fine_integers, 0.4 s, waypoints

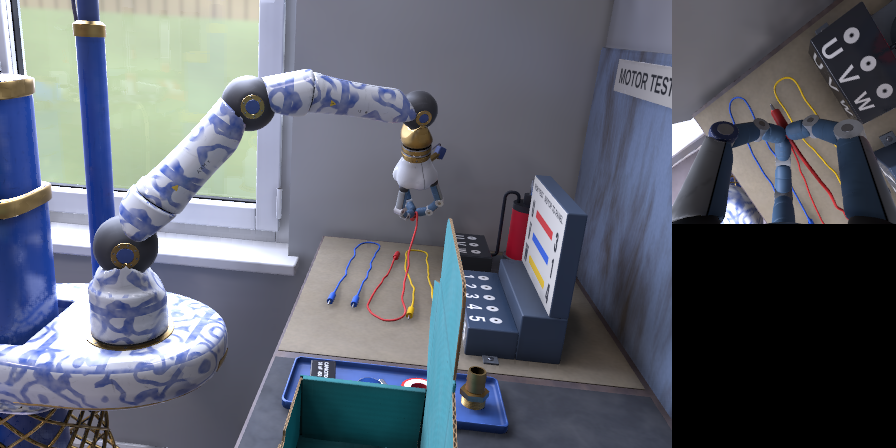R 577 292 110, 5 34 -94, 43 -86 -29, 2, tips 0 -7 131, 11 5 132, -8 3 132. Base. Camera 530 -1001 496, -9 95 -31, 99 11 6
57724,29167,10970,-27400,-6073,-1820,216,0,-690,13112,1100,488,13216,-759,334,13231,0,0,0

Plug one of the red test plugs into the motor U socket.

58621,30155,14185,-27273,-12261,-3176,0,0,-441,13001,531,303,12887,-214,120,12803,14,-1,-3
